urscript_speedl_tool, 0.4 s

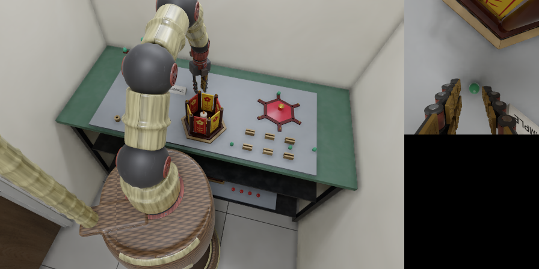R 4 968 896, 1 100 0, -88 0 -48, 30. Base. Camera 1039, 1 84 54, 100 -2 0

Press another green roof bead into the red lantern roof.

speedl(in_tool([-0.007, 0.011, 0.000, 0.00, 0.00, 0.00]), a=5)
rq_move(196)
set_base([0.000, 0.000, 0.000])
